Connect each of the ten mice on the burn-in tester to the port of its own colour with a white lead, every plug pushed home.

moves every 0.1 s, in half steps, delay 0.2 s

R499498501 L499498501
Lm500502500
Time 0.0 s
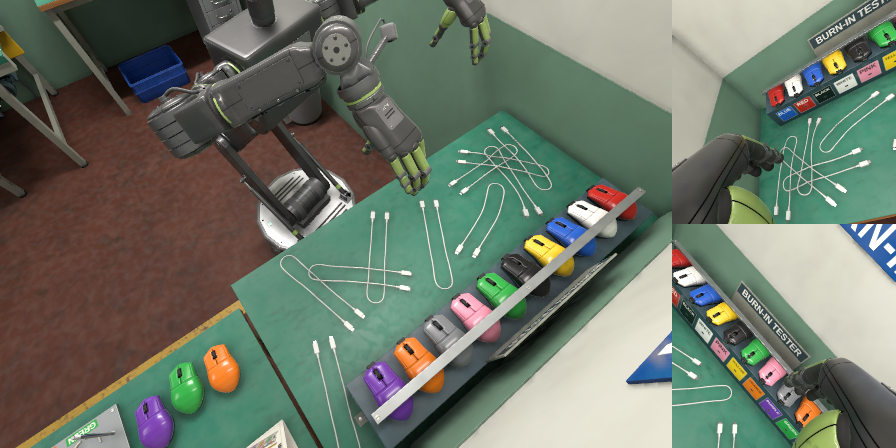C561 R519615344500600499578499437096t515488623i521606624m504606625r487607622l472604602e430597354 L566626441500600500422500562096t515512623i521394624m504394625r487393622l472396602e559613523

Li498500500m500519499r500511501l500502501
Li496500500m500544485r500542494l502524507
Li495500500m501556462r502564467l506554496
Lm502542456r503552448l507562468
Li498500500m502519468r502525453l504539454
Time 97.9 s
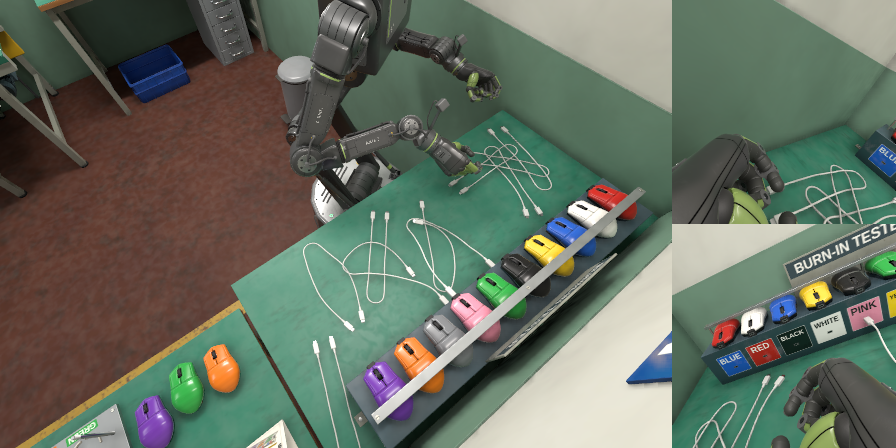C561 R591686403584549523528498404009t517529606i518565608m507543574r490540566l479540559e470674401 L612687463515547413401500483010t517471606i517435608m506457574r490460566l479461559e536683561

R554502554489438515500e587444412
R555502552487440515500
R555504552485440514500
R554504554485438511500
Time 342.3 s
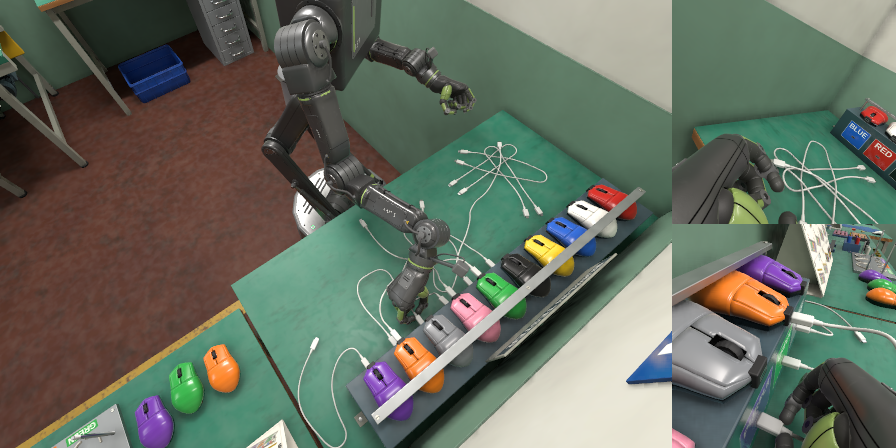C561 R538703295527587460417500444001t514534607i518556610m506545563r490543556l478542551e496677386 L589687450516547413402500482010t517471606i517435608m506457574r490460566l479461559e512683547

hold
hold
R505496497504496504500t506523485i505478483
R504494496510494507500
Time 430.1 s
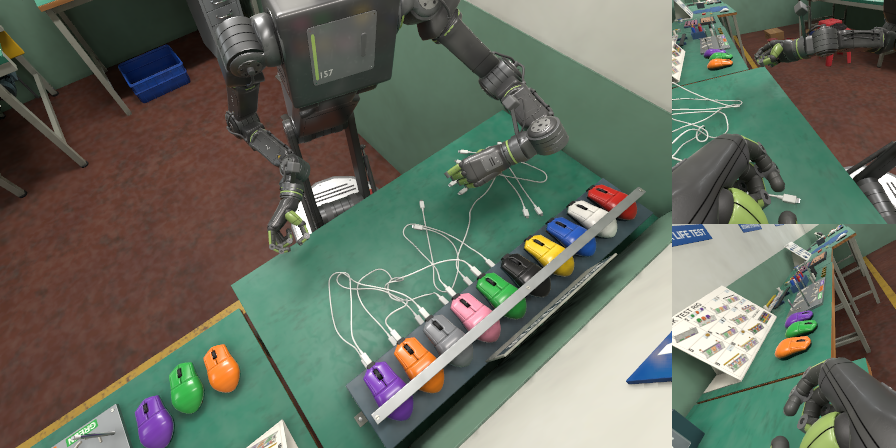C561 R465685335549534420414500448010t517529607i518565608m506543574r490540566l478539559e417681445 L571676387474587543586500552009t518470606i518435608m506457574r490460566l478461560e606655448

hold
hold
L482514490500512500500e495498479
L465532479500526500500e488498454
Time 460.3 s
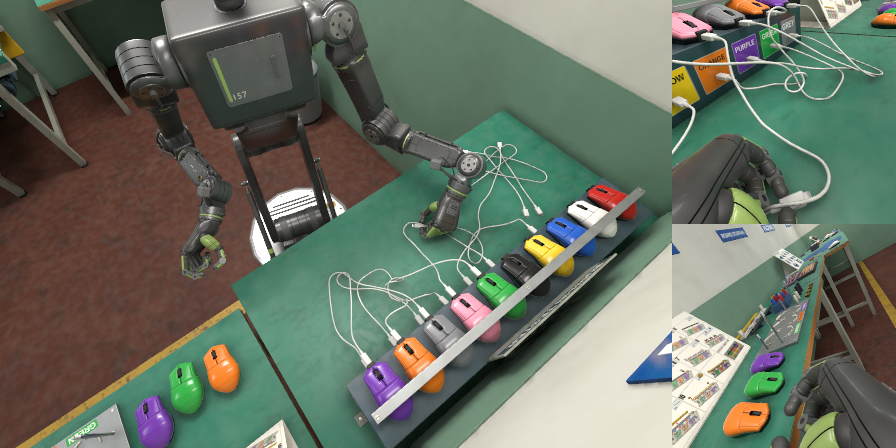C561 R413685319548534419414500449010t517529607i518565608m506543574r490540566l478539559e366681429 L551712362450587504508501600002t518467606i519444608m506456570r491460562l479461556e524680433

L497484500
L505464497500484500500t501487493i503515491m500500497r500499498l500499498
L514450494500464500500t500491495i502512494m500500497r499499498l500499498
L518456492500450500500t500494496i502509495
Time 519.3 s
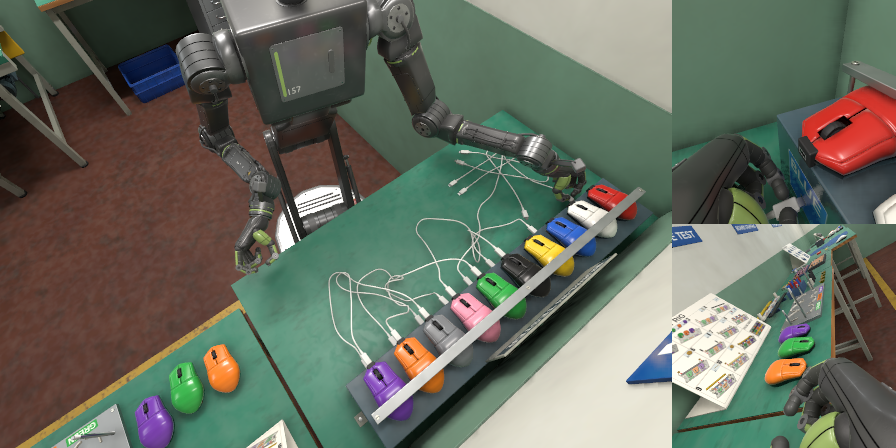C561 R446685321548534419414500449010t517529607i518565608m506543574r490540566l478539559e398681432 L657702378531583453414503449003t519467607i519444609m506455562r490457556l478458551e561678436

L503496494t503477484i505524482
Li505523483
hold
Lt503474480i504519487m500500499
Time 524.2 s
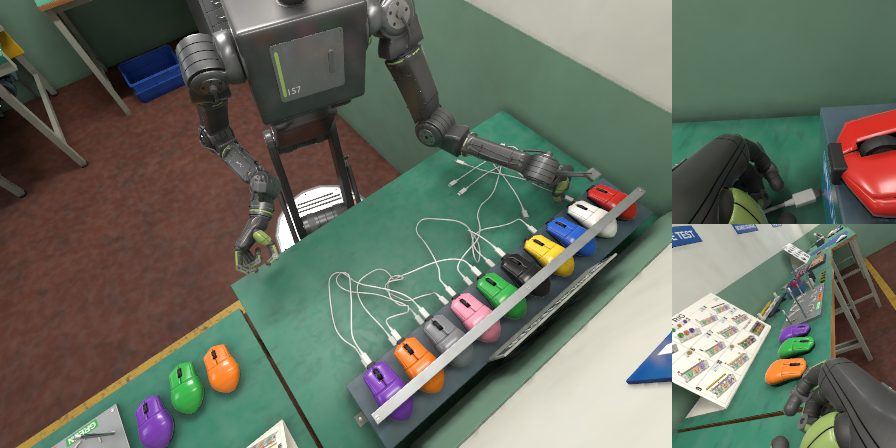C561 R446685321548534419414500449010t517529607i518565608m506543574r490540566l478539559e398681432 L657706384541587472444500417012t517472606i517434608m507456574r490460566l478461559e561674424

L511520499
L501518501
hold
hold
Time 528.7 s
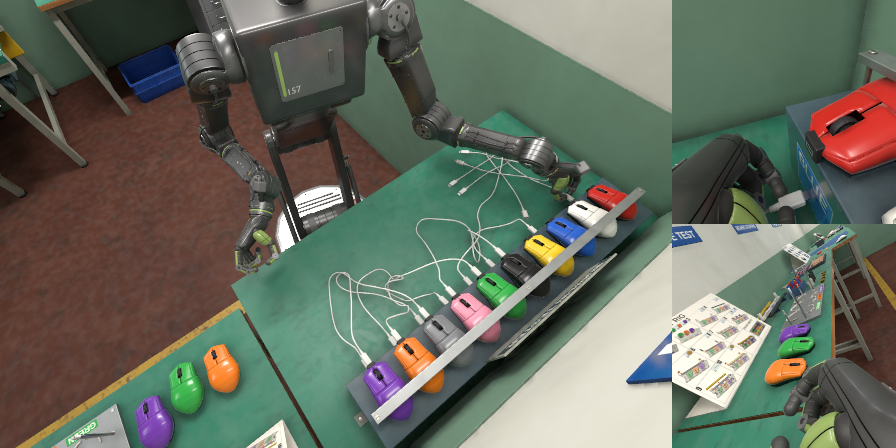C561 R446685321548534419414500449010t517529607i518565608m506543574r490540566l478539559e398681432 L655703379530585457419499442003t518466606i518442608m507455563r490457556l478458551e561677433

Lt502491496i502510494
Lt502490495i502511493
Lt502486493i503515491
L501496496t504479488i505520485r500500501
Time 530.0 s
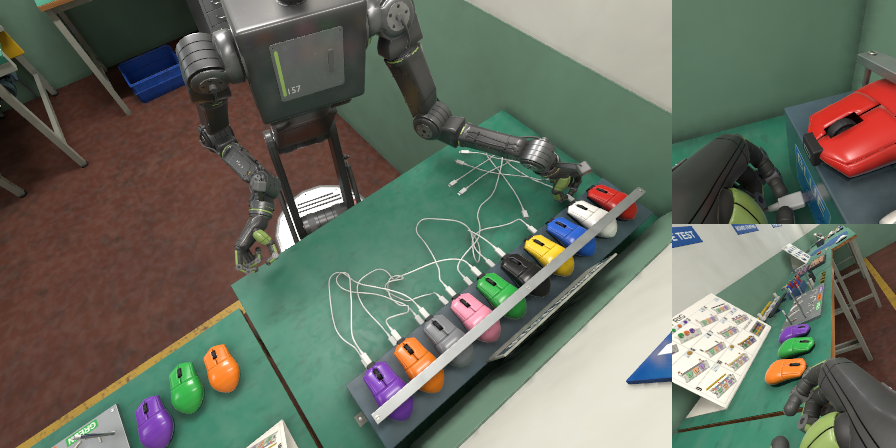C561 R446685321548534419414500449010t517529607i518565608m506543574r490540566l478539559e398681432 L656703379530585457419499441002t517466606i518442608m507455563r490457556l478458551e561677433

L505496483503484500500
L507494480501486499500
L507496480500488500500
L509498481500492500500
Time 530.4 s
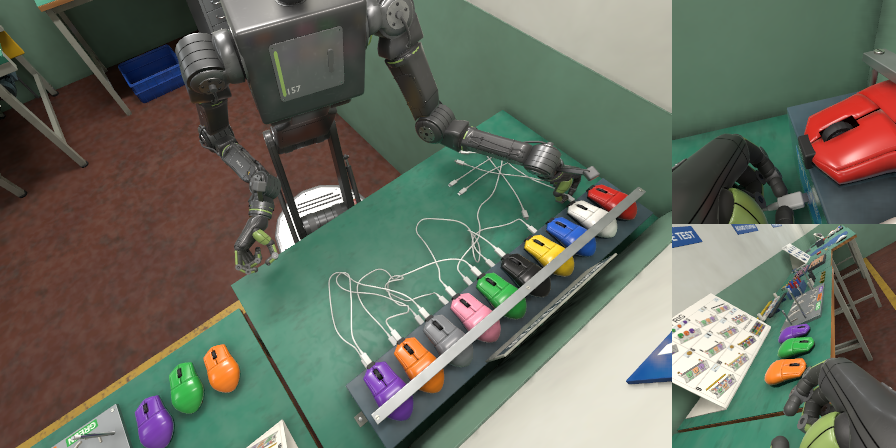C561 R446685321548534419414500449010t517529607i518565608m506543574r490540566l478539559e398681432 L656703379532588464427499432002t516465606i518442609m507455563r490457556l478458551e562674427

L506496484
L502494491
L501494496499504499500t506474480
L503494497
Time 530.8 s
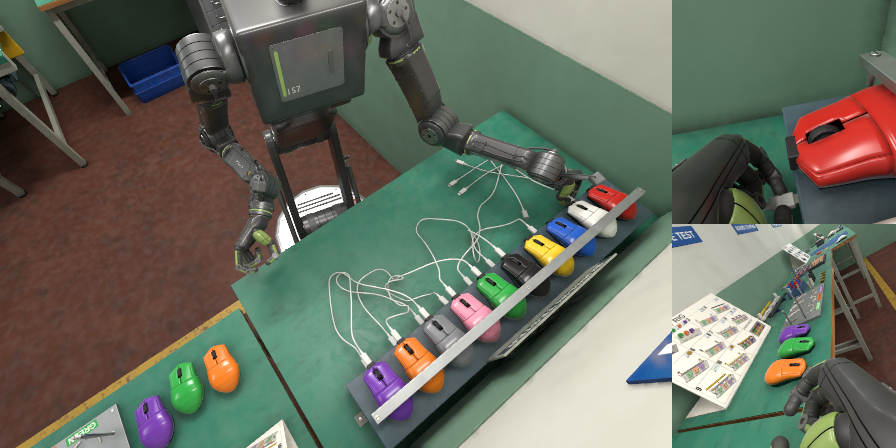C561 R446685321548534419414500449010t517529607i518565608m506543574r490540566l478539559e398681432 L657703377534588467431499428001t516464605i518441609m507455563r490457556l478458551e563672423

hold
hold
L500496497
L499498499t505479487i506524483
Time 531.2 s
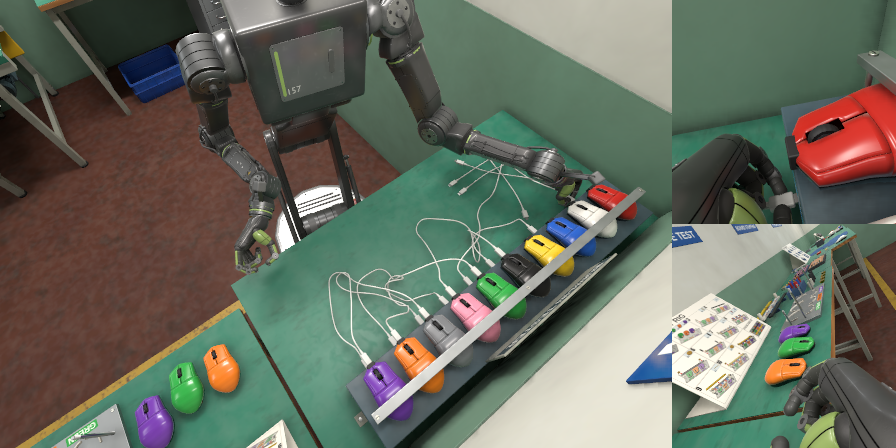C561 R446685321548534419414500449010t517529607i518565608m506543574r490540566l478539559e398681432 L657703377533588466430499429000t515463605i518441609m507455563r490457556l478458551e563673424

Lt502492496i502509495
Lt500501500i500499500
Lt500503500i500497500
Lt500506501i499495500
Lt501510502i499492499m500501505r500502504l500502504
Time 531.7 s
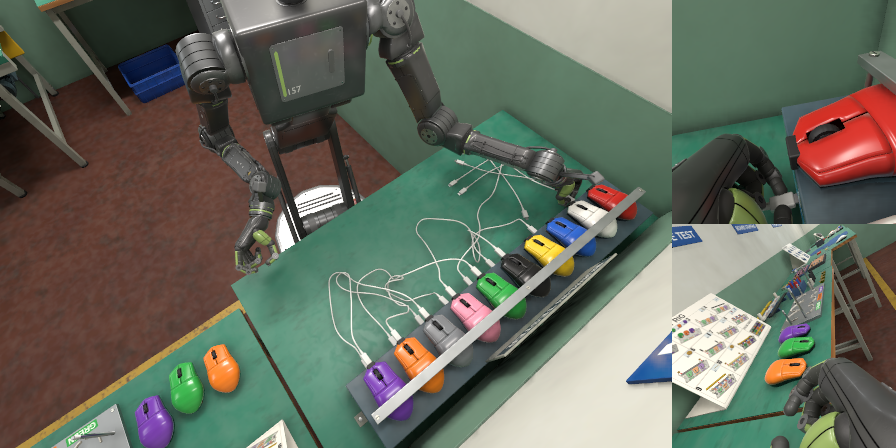C561 R446685321548534419414500449010t517529607i518565608m506543574r490540566l478539559e398681432 L657703377534588466430499429001t515464605i518441609m507455563r490457556l478458551e563673424

Lt501507501m500501506r500501504l500501503
Lt502503500i500497499m500500506r500502507l501502506
L497496503500502500500m499500506r500500504
L492498509500508500500m499500505r500500504l500500503
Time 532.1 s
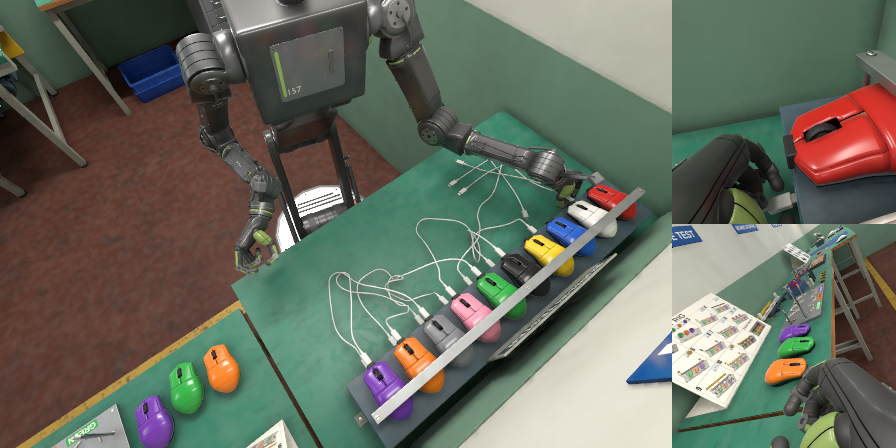C561 R446685321548534419414500449010t517529607i518565608m506543574r490540566l478539559e398681432 L657703376534588466430499429012t516472607i517434609m507456565r490458558l478459553e563673424

L488500516500514500500m500501504r500500502l500500502
L485500516500516500500i500501500r500500502l500500502
L485498516501516499500m500500501
L491496510m500500501r500501501
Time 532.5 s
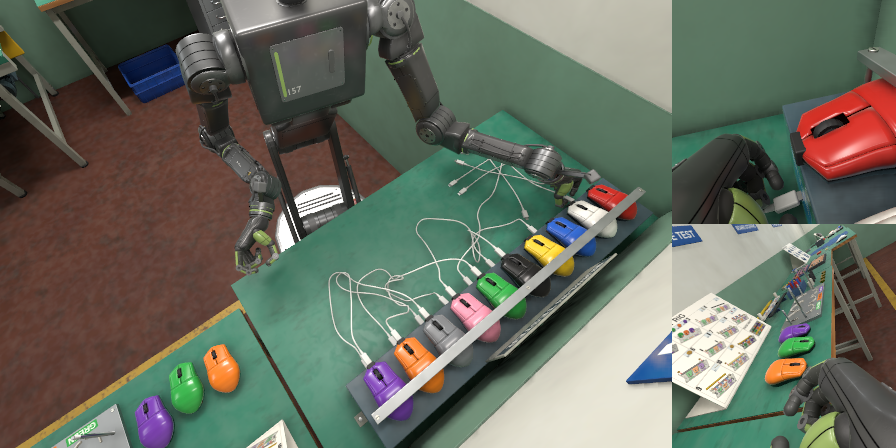C561 R446685321548534419414500449010t517529607i518565608m506543574r490540566l478539559e398681432 L655704378532588464426499433013t517473606i517433608m506456573r490459564l478460558e562675427

L496496504500504500500r500501501
hold
hold
L499504501t500495500i500505500
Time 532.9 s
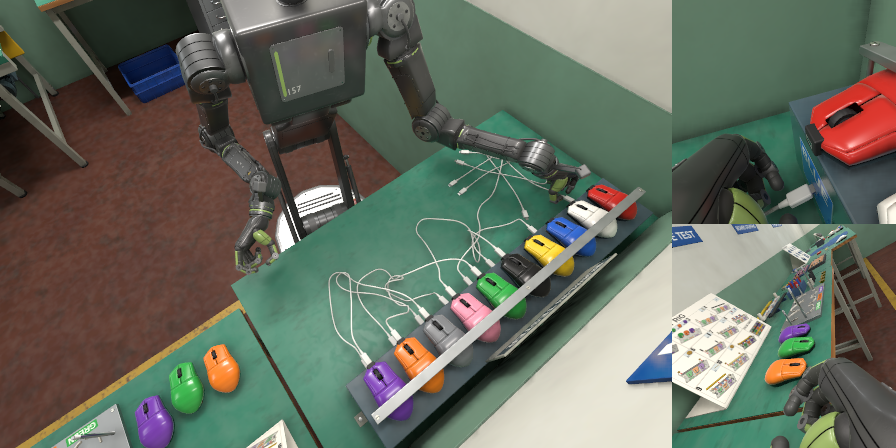C561 R446685321548534419414500449010t517529607i518565608m506543574r490540566l478539559e398681432 L654704380529588462421500439012t517472606i517434608m506457574r490459565l478461559e560677431

L500510503t500497499i500504498m500500499
L499508501t500496500i501505500m499500500
Lt500498500i501505500m500500501
Lm500500501
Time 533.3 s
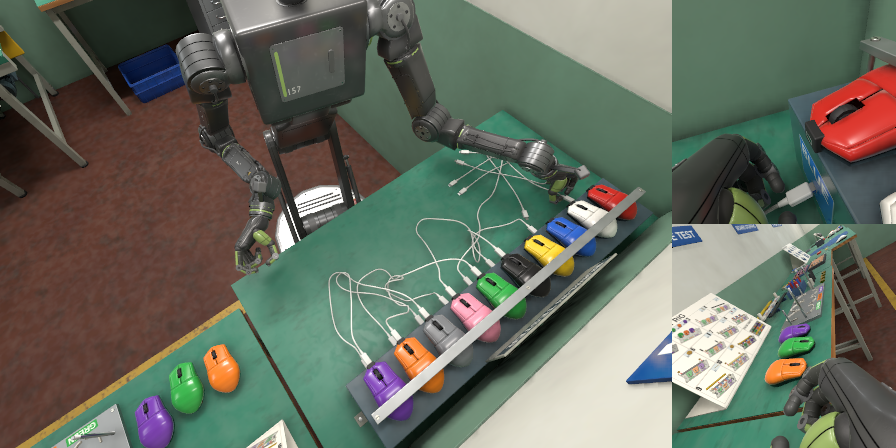C561 R446685321548534419414500449010t517529607i518565608m506543574r490540566l478539559e398681432 L654705380529588462421500439009t517470606i517436608m506457574r490460566l478461559e560677432

Lt500498500i500505500
Lt500497500i500505500
Lt500497500i500505500
Lt500497500i500500499
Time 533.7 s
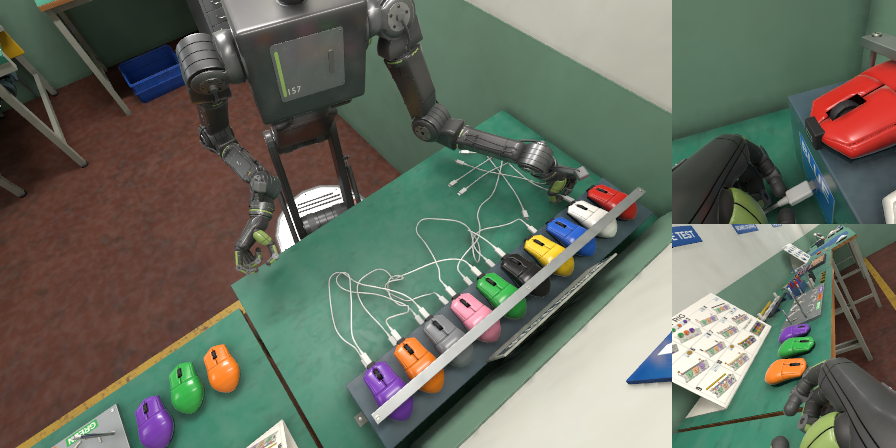C561 R446685321548534419414500449010t517529607i518565608m506543574r490540566l478539559e398681432 L654705380529588462421500439004t517467606i519441608m506457575r490460566l478461559e560677432

Lt500499499i500503498
Lt501495497i502507496m500500497r500500498l501500499
Lt501491495i502512494r500500497l501500497
Lt501489494i502511493m500500497
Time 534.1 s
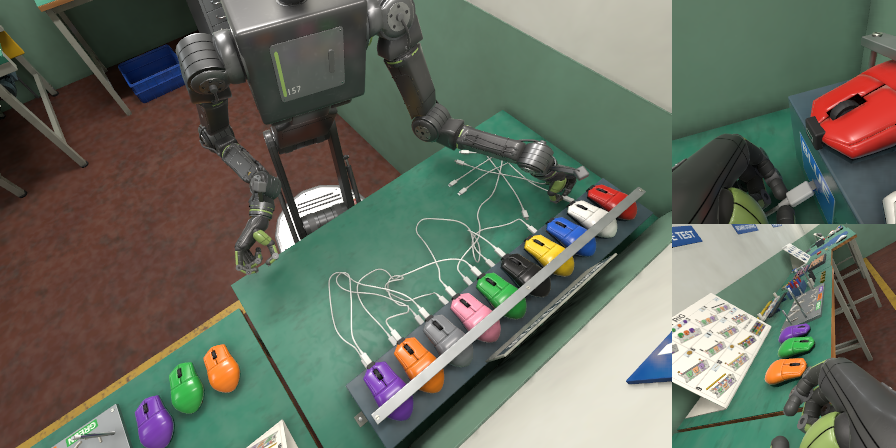C561 R446685321548534419414500449010t517529607i518565608m506543574r490540566l478539559e398681432 L654705380529588462421500439000t517465607i518443608m506457575r490460566l478461559e560677432

L500496500t501488493i502511493m500500497r500500497
L500494500t501485491i502514491m500500497r500500497l501500498
L500490497t501486492i501515491m500500497l501499498
L499488499m500500497r500500497l500499498
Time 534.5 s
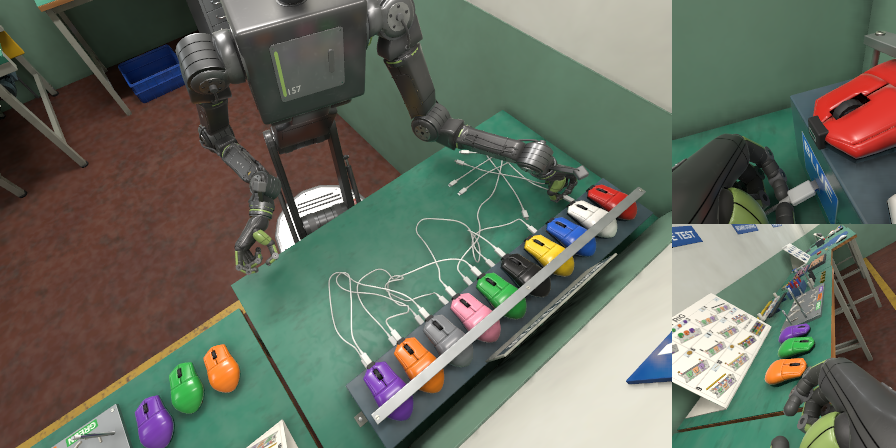C561 R446685321548534419414500449010t517529607i518565608m506543574r490540566l478539559e398681432 L654706381529588462421500439000t518462605i521447607m506457571r490460562l479460556e560677432

L500486497499500499500m500500497l500500498
L502490491499498499500t502485492i503515490m500500497r500499497l500500498
L508492483500496500500m500500497l500499498
L510494477500494500500
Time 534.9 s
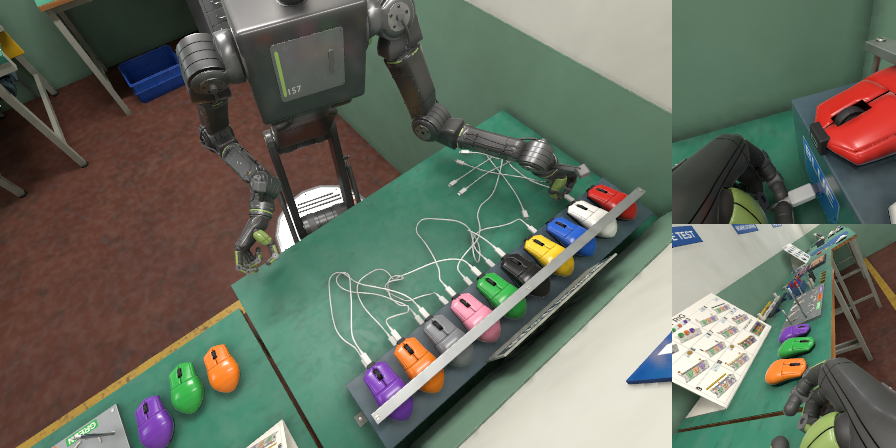C561 R446685321548534419414500449010t517529607i518565608m506543574r490540566l478539559e398681432 L654704381529588462421499439000t518462605i519448607m506457567r490460560l479460554e560677432

L510492474500496497500
L510492474m500499499r500499499l500499499
hold
L502496486
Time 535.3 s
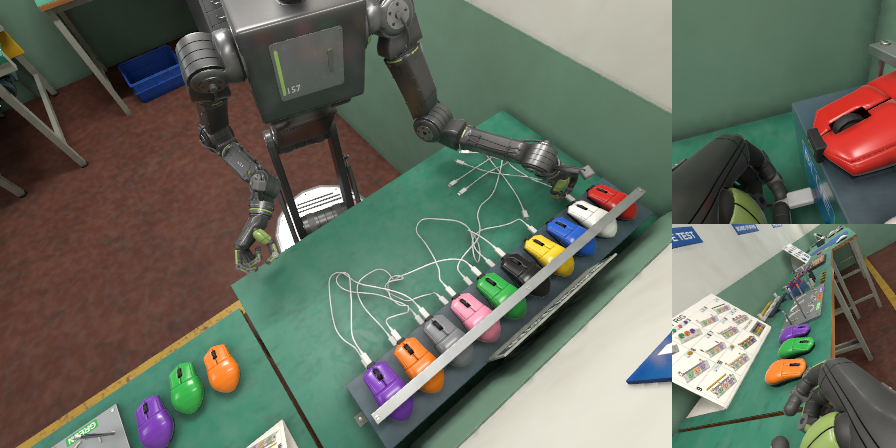C561 R446685322548534419414500449010t517529607i518565608m506543574r490540566l478539559e398681432 L655704381530588464424499435000t515461604i519447607m506457564r490459557l478459552e561676429

L498494490499504499500m500499499r499499499
L497494492
L498494490500504500500
hold
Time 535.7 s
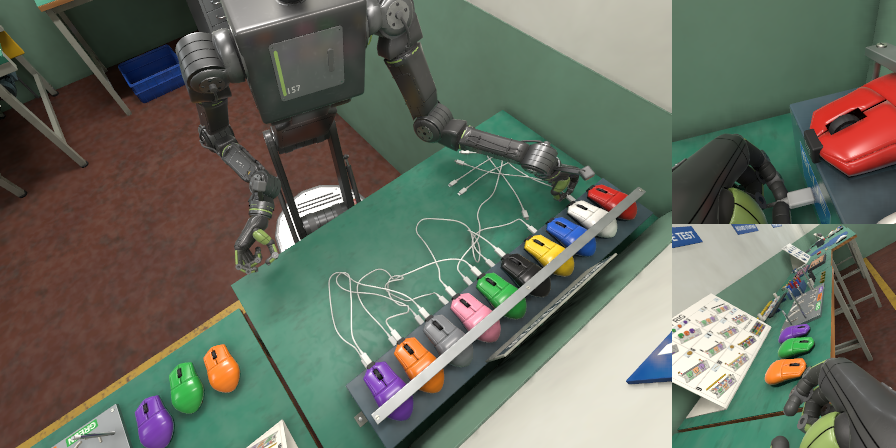C561 R446685322548534419414500449010t517529607i518565608m506543574r490540566l478539559e398681432 L655704380531588464424500435000t516461604i519447607m506456563r490458556l478458551e561676429

L499494489
hold
L501496490497502500500t504484491i504517488r500499500
L501496490493502502500t504484490i504518488
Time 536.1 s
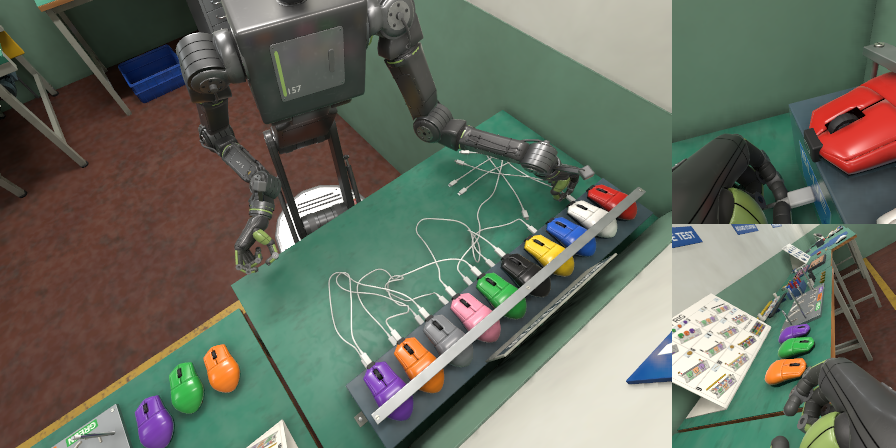C561 R446685321548534419414500449010t517529607i518565608m506543574r490540566l478539559e398681432 L655704380530588463423500436000t516461605i519447607m506455563r490458556l478458551e561676429

L501496490492500503500
L501496487495498503500
L503496484497498500500
L505496483499498499500
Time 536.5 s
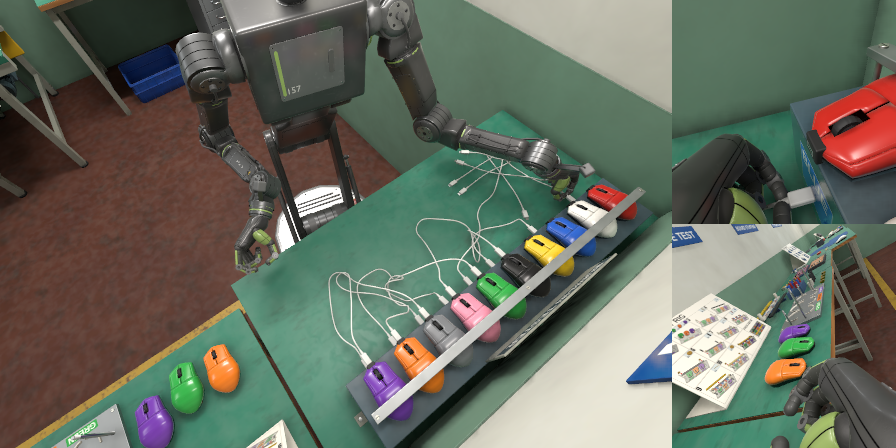C561 R446685321548534419414500449010t517529607i518565608m506543574r490540566l478539559e398681432 L655704380529587460423496436000t516461605i519447607m506455563r490457556l478458551e561676430

L506496481
L507496480500500500500
L506494481
L504494487499506499500
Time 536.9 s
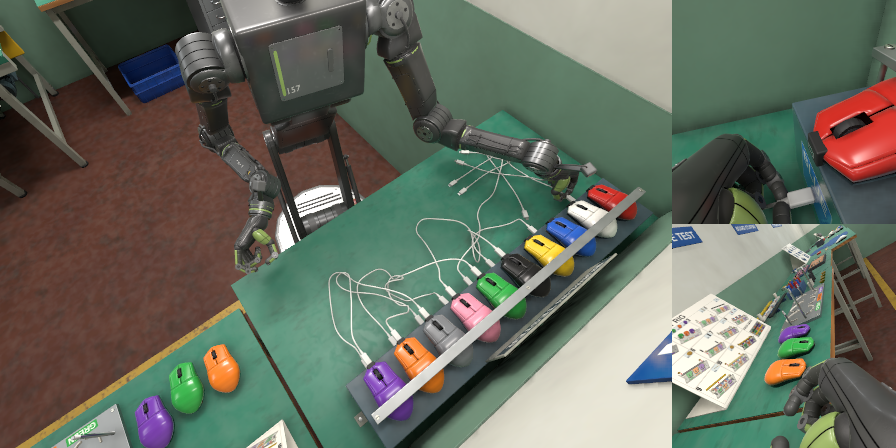C561 R446685322548534419414500449010t517529607i518565608m506543574r490540566l478539559e398681432 L655704380529587460425495434000t516461604i519447607m506455563r490457556l478458551e561676428

L500494492499508499500
hold
L500496492
hold
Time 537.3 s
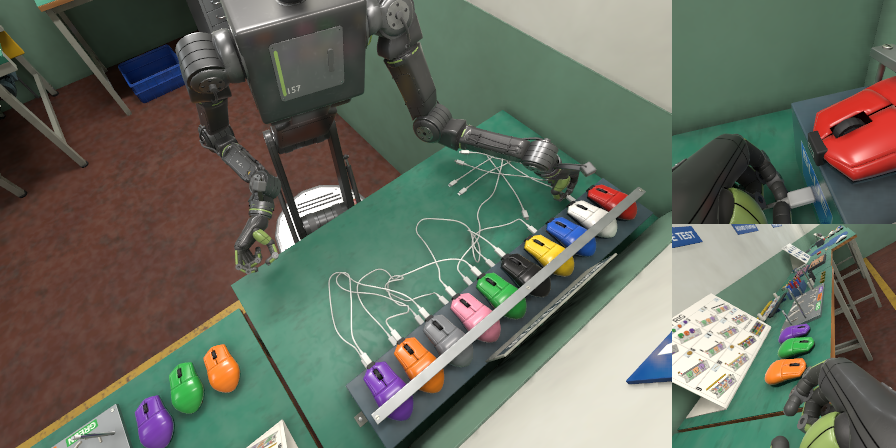C561 R446685321548534419414500449010t517529607i518565608m506543574r490540566l478539559e398681432 L655704380529587459423495436000t516461605i519447607m506455563r490457556l478458551e561676429

hold
L500496494
L497496497
Lt503489494i503511492m500500502r500501502l501501501
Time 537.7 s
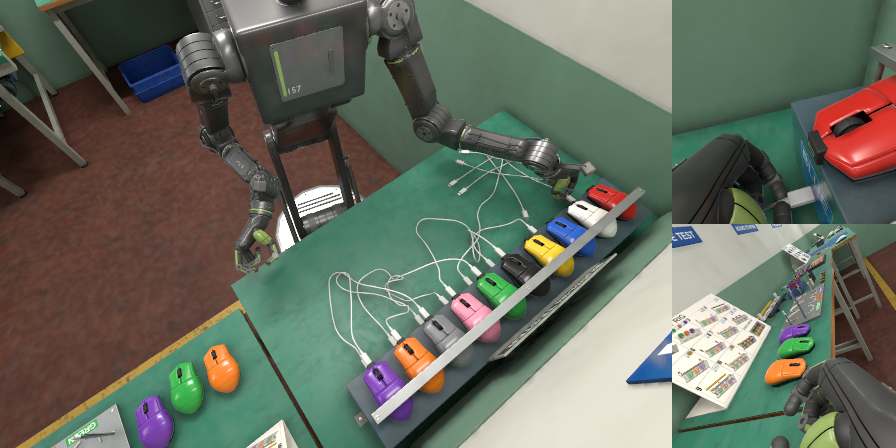C561 R446685321548534419414500449010t517529607i518565608m506543574r490540566l478539559e398681432 L655704380528587459423495436000t516461605i519448607m506455563r490457556l478458551e561676429

Lt501500499i500498497m500501504r500503504l501503503
Lt501508502i499489500m500501509r500502508l501502504
Lt501510502i499488500m500501506r500501505l501502507
L500496500t501511503i498489501r500500503l500501505
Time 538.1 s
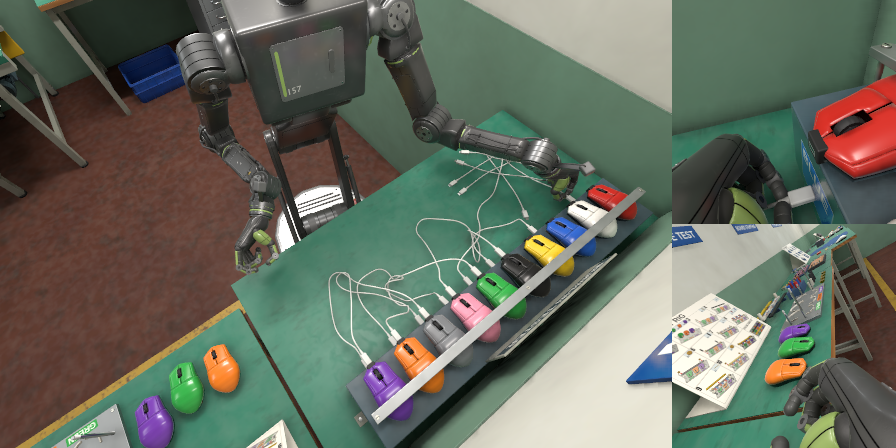C561 R446685321548534419414500449010t517529607i518565608m506543574r490540566l478539559e398681432 L655704380528587459423495436000t517461604i519445607m506456565r490459559l479460553e561677430

Lt501509502i499496500m500500504r500500502
Lt500502500r500500502l500500502
L499496501t500499499i500501500r500500502
L496488502503500497500t500498500r500500502
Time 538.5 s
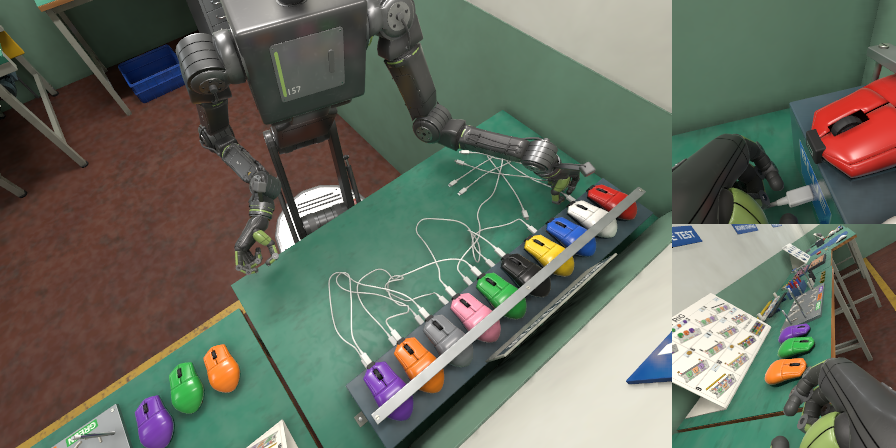C561 R446685321548534419414500449010t517529607i518565608m506543574r490540566l478539559e398681432 L655704379528587459423495437013t518473607i517434607m507456572r490460564l478461559e561676430

L492476506504500496500e502502510
L481468521504500496500t500499500i500501500
L469462537504502496500
L451466542501510499500
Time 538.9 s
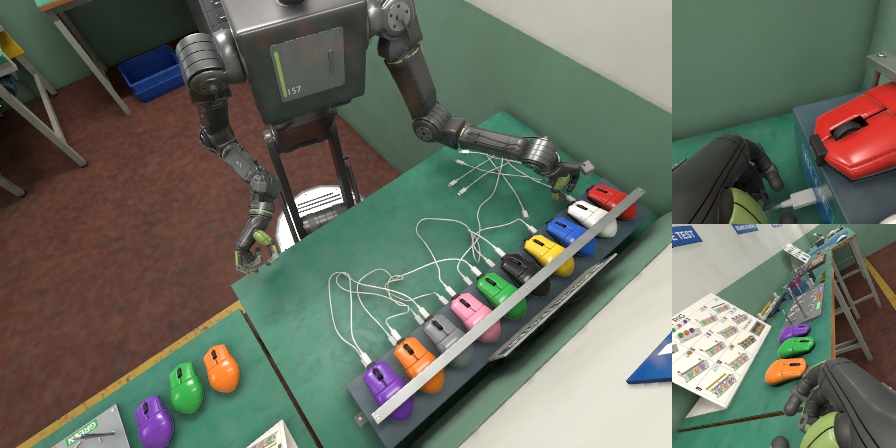C561 R446685321548534419414500449010t517529607i518565608m506543574r490540566l478539559e398681432 L654701381530587460423498437011t518471607i517435607m507456574r490460566l479461560e561677431

L438470536500520500500
L427480507500536500500
L422490473500554500500
L425500452499560501500e487508556
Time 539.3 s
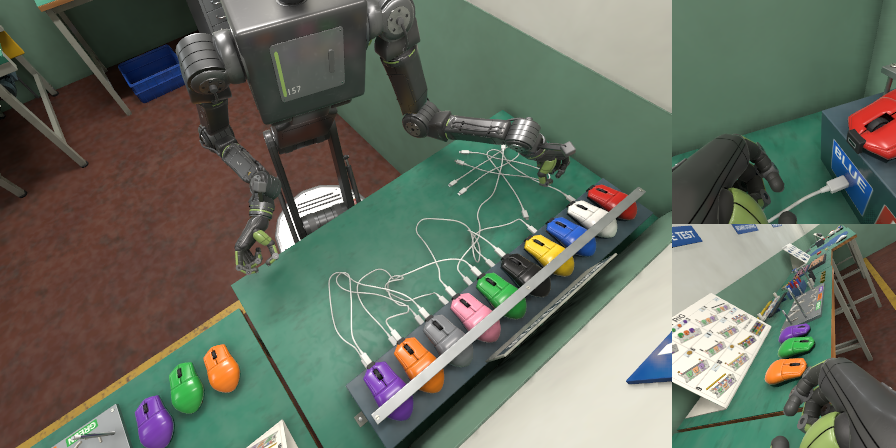C561 R446685321548534419414500449010t517529607i518565608m506543574r490540566l478539559e398681432 L645695388528587459418500443010t518471606i518435607m507456574r490460566l479461560e555682440

L433510448499558501500
L452530460500542500500
L470544476499526499500
L484544488499514501500
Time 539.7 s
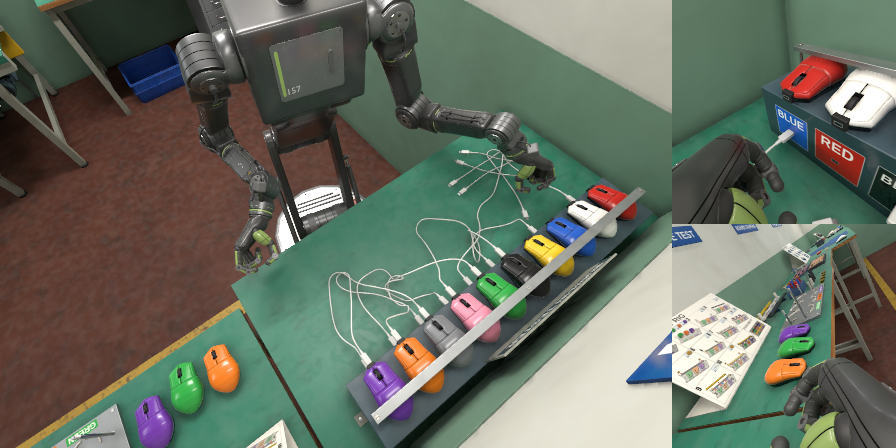C561 R446685321548534419414500449010t517529607i518565608m506543574r490540566l478539559e398681432 L628695379509587451402500481010t518471606i518435607m507456574r490460566l479461560e551684452

L494536495499504501500
L499518499
hold
L501498501
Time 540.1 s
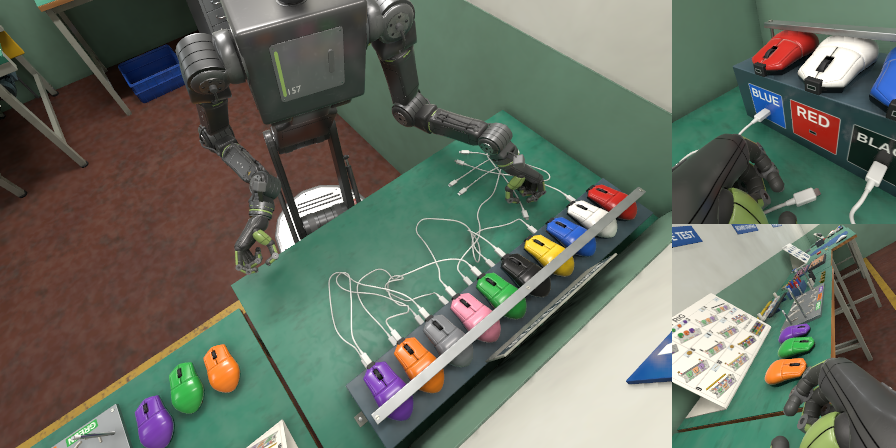C561 R446685321548534419414500449010t517529607i518565608m506543574r490540566l478539559e398681432 L623705376503586450400500493010t518471606i518435607m507456574r490460566l479461560e548684455

hold
L501498499t500502500i500498500
L507506490
L515516481500502500500
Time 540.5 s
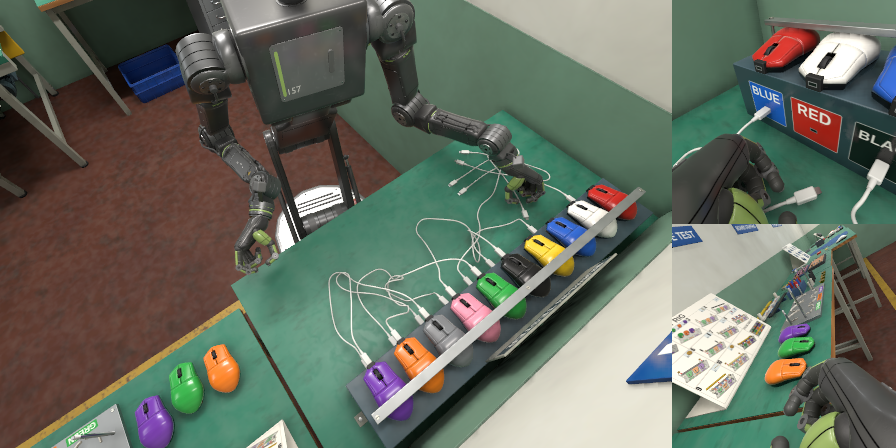C561 R446685321548534419414500449010t517529607i518565608m506543574r490540566l478539559e398681432 L624705376503586450400500493010t518471606i518435607m507456574r490460566l479461560e548685455

L516522479
L512522484
L505522491
L500520497
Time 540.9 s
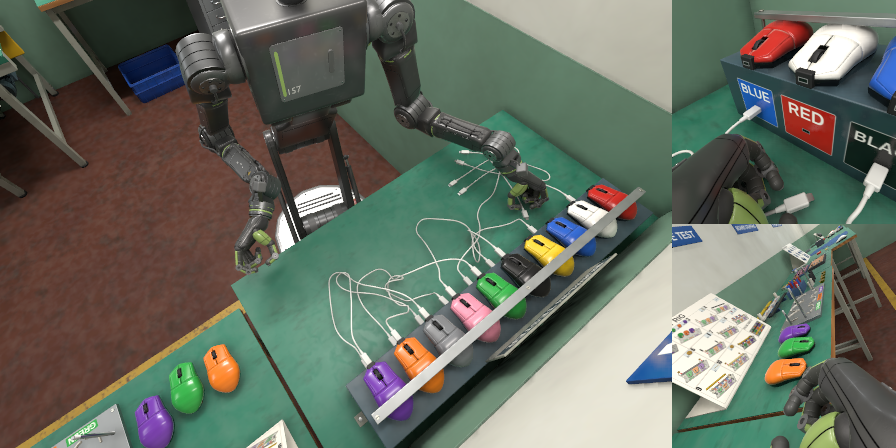C561 R446685321548534419414500449010t517529607i518565608m506543574r490540566l478539559e398681432 L627709372503586450400500494013t518472606i518433608m507456574r490460566l479461560e550684452

L499510499
L497504500501500499500
hold
Lt499496501i500504501
